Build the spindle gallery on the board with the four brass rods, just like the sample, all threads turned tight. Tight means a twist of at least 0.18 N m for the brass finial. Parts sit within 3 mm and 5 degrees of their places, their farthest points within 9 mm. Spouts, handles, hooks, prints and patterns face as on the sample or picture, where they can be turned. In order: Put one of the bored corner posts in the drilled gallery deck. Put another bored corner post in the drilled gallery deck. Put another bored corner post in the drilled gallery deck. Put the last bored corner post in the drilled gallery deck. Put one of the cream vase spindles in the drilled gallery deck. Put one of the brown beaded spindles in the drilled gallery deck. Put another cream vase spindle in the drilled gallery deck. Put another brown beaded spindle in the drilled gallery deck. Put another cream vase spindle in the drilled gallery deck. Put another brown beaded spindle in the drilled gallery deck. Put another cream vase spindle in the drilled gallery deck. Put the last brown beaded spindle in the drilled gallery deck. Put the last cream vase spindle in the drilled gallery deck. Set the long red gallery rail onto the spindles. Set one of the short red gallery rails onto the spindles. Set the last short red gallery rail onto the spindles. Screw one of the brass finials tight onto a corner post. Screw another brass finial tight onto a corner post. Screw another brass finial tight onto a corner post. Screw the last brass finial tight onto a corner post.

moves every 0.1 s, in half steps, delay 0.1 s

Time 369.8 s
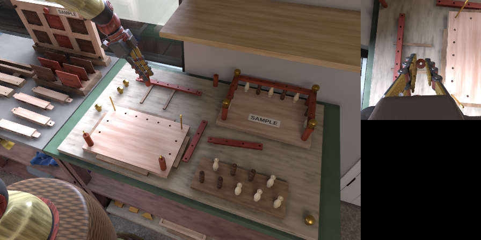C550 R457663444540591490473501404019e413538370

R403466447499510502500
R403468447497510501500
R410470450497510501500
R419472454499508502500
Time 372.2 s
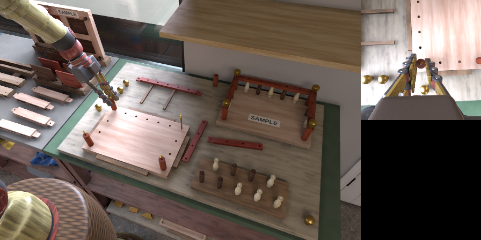C550 R424680428538591483463498407019e397538368

Re503506519
hold
hold
hold
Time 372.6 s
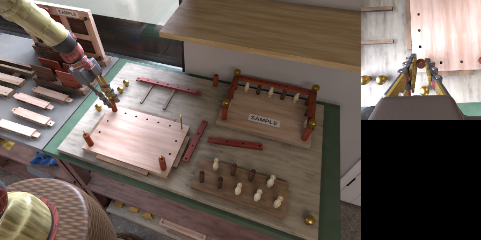C550 R424681428538591484463499407019e397539369

hold
R503500497
R505500498
hold
R505500498
hold
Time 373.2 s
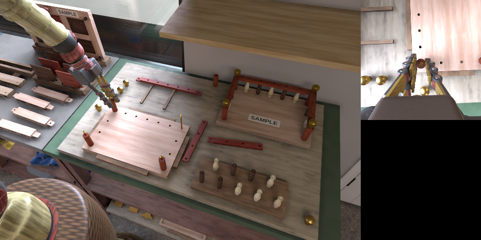C550 R424681428538591484463499407019e397539369

hold
R503500497500500500519
hold
hold
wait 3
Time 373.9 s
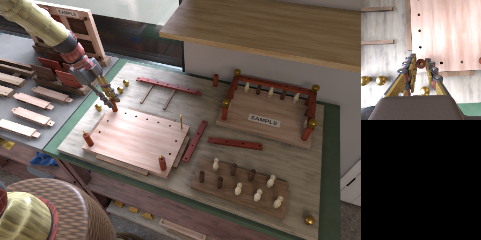C550 R424681428538591483463498407023e397539369

hold
hold
hold
hold
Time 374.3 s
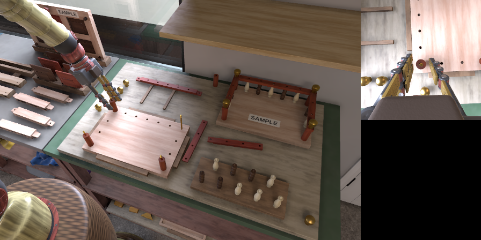C550 R424681428538591483463499407038e397539369

hold
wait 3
R502486496
R502466496
R503444499
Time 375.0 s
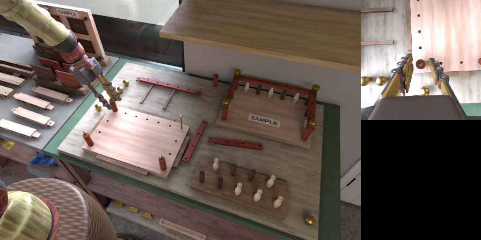C550 R424680428538591483463498407038e397539369

R508426501
R525432508498498499500
R552460515497496497500
R576492525497494492500
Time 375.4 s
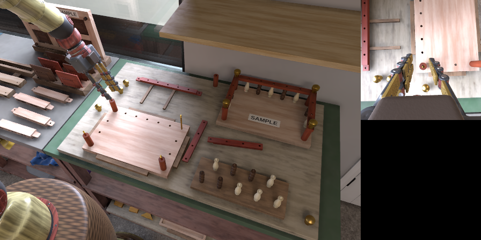C550 R428667429538591484464499407038e398532363

R594508534497494490500
R602512536496494488500
R605512534496492488500
R605512534498490488500
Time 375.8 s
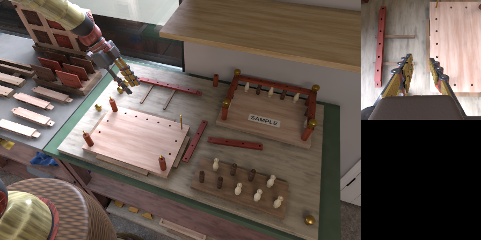C550 R448669436545588483468498405038e405537369

R605512534501492487500
R605512534499492487500
R606514537498490488500
R605514539498490488500
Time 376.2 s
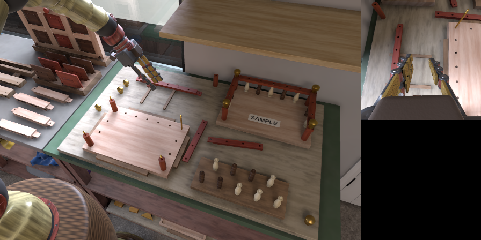C550 R470672444553583484473498404038e414545375

R604512536501490487500
R604512536501492487500
R602512536501492487500
R601514537499490487500
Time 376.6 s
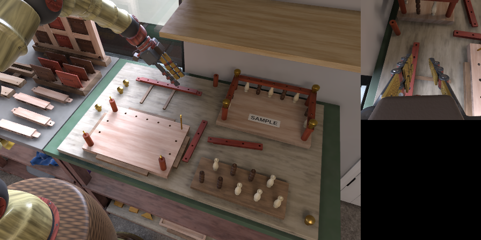C550 R490675452559580486478499402038e424555381

R601512537499490487500
R598512536501490487500
R592510534503490488500
R576508527502492490500
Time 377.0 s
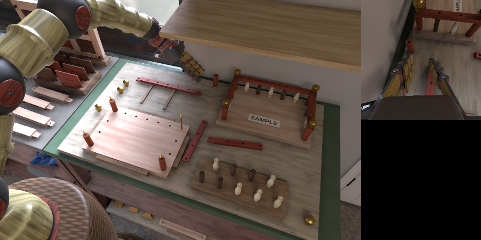C550 R514679461567574489485499401038e433568386

R551502519501494492500
R529500510
R509496504502498496500
hold
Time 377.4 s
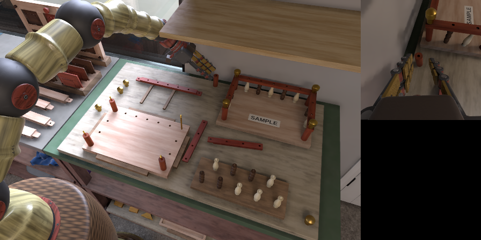C550 R525680465570571491487500401038e439576388

hold
hold
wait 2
R494496498
hold
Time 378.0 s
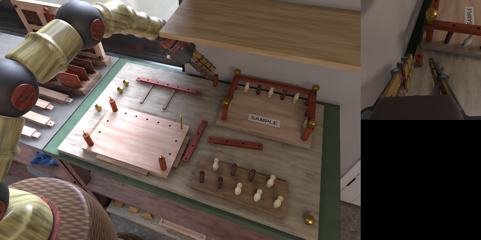C550 R525680465570571491488500401038e439576388

hold
hold
R506502502
R516510504
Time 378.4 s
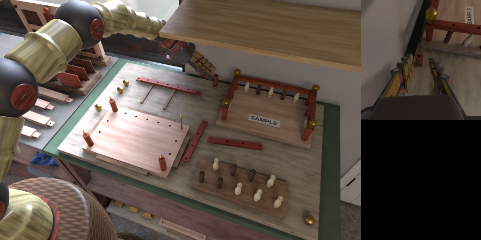C550 R525680465570571492488500401038e438576388

R523520501
R525522497500500500471
R519518495
R512508496
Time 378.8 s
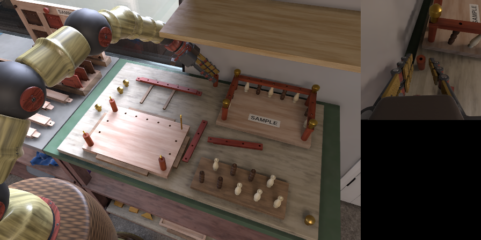C550 R530685465570571491488500401038e441582389

R504500495
hold
R499496497
R498496499
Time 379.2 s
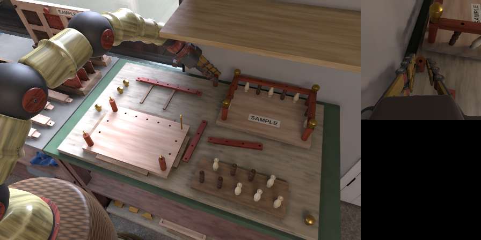C550 R531686465570571491488500401021e442583389

hold
R497494497
R496476494
R492456488
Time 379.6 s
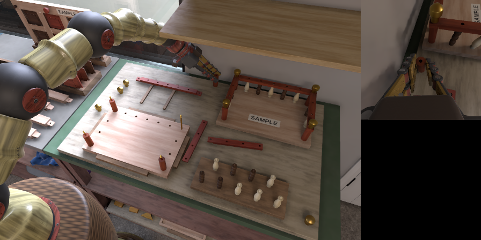C550 R531686465570571491488500401020e442583389

R479444467500504500500
R466448441500508500500
R456452423500510500500
R451458413498510499500
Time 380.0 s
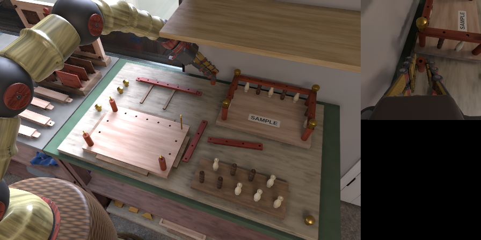C550 R527677459570571490486501401020e440571385

R449462410497512501500
R449462410497512501500
R450460410499512502500
R451462409500514500500
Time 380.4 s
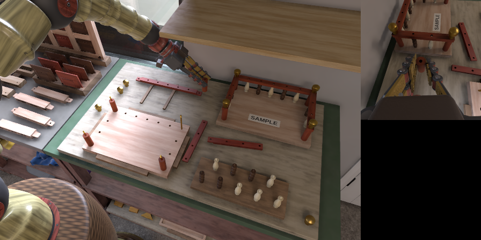C550 R515668438569571485479501402020e433555375

R449462410498514499500
R449462410497512501500
R448462411497512501500
R448462411497512501500
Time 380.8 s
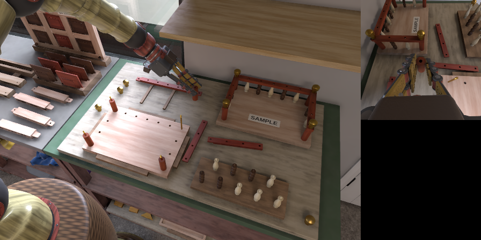C550 R505661419568571480471501404020e427541364

R452464417497512501500
R460468425499510502500
R471476445500508500500
R481484466498506499500
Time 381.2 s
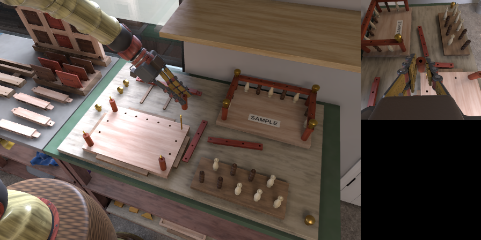C550 R495654402566571476465501406020e421531352

R490492483
hold
hold
hold
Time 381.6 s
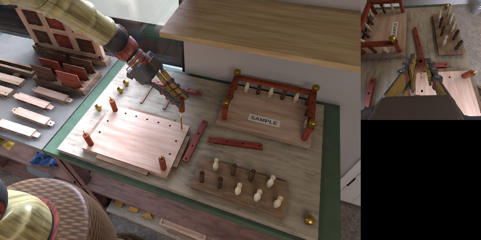C550 R494653400566570473463500407020e419529350

hold
hold
R495516502501500503500
R491534507
R493534506
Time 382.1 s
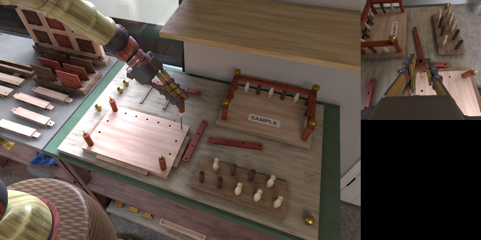C550 R494653400566571473463500407020e419530350

R497522501
R499516497
R497518497
R499532497
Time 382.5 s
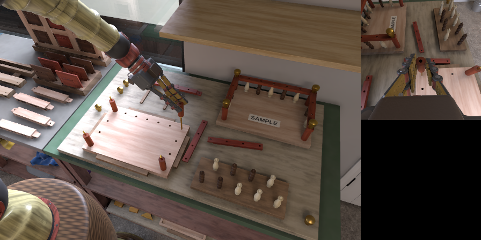C550 R493661401565571473463499407020e420533354

R498548499
R499564497
R498568499
R499560497
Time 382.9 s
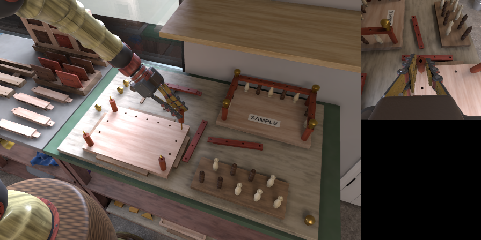C550 R493671401565571473462499407020e422540359

R499544497
R499522497
hold
hold
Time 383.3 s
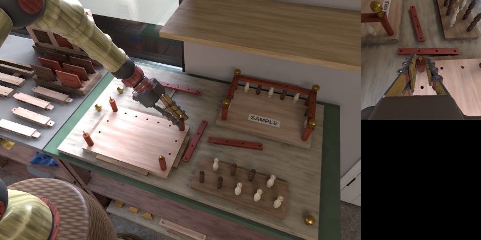C550 R493681401565571473462499407020e424546363

R499498497500500500518
hold
hold
hold
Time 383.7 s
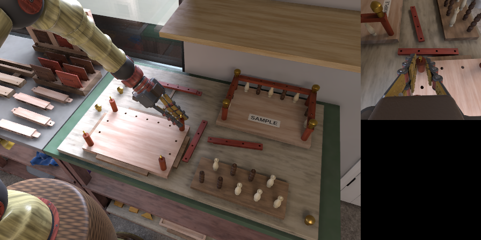C550 R493681401565571473463500407020e424546363

hold
hold
hold
hold
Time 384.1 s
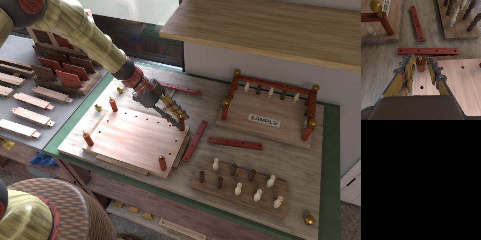C550 R493682401565571473463499407035e424547363

hold
R498496499
hold
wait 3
R499486497
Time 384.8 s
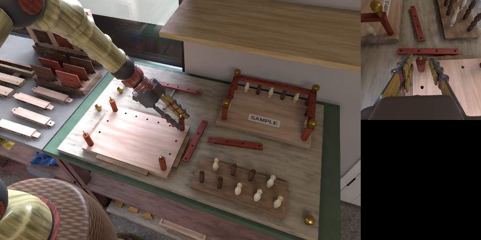C550 R493682401565571473463499407038e424546363

R499466497
R499442497
R500422494501500503500
R509422482503500508494
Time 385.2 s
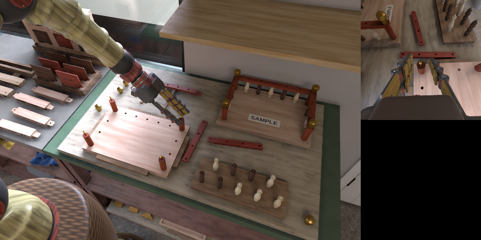C550 R493673401565571474463500407038e423542360

R523442466505500515500
R534472449508500523500
R543494438512500529500
R548506431513500531500
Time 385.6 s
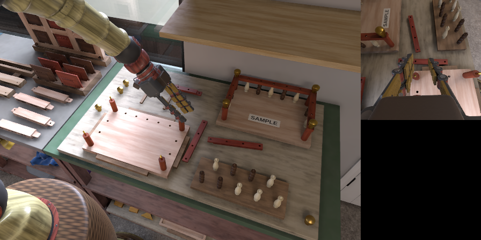C550 R498664393555580478463500407032e424531348

R549510429512500533500
R546510430512500533500
R546510430513500531500
R547508428513500531500
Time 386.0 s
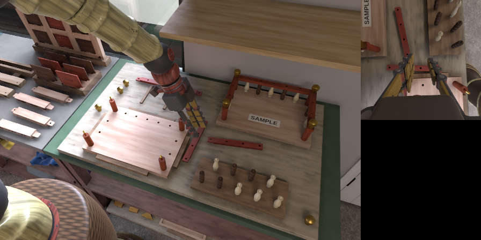C550 R509667378533593487463500407032e434526337

R545508428512500533500
R543508433513500531500
R538508440511500526500
R529506451509498521500
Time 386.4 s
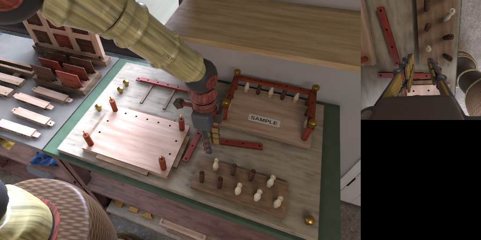C550 R519669363510599496463500407032e447525328

R518502466507498516500
R508500480503500508500
hold
Re517496507
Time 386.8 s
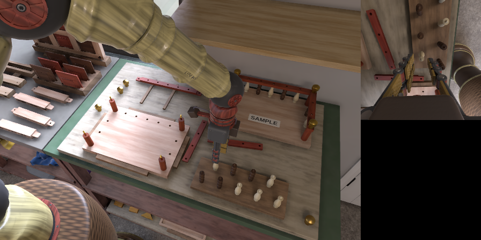C550 R523670357500600501463501407032e455528324

R496496498
hold
hold
hold
R497508497499500502500
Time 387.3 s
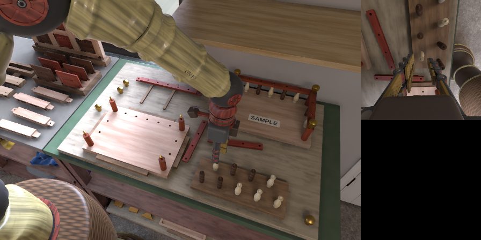C550 R523670357500600500463500407032e455527324

R495522496
R497536497
R498538499501500498468
R496532498
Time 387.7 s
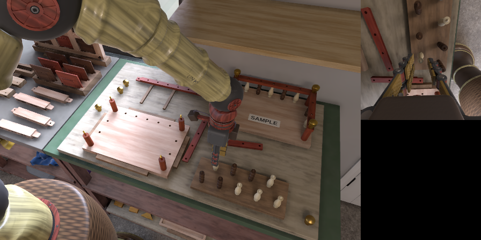C550 R523675356499600500463500407032e458530325

R496518498
R497506497
hold
hold
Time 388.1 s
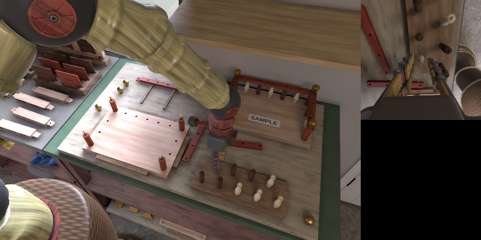C550 R522681356500600500463500407031e460532326

R498496499
hold
R498492499
R498474499
